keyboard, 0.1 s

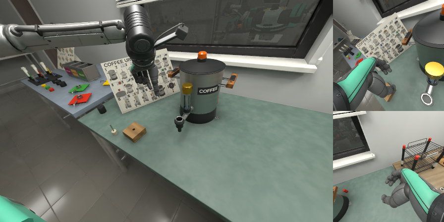R 428 91 161, -30 77 57, 93 11 35, 34, tips 15 22 124, 24 71 125, 6 72 125, -10 40 66, -21 39 60. L -65 209 393, 8 99 7, 37 3 -93, 39, tips 15 -19 124, 24 -73 125, 6 -74 125, -10 -40 64, -22 -39 58. Base. Head 20 24. Camera 1181, -6 63 77, 100 9 0

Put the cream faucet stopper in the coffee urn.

L> a21 f9 s1 x1
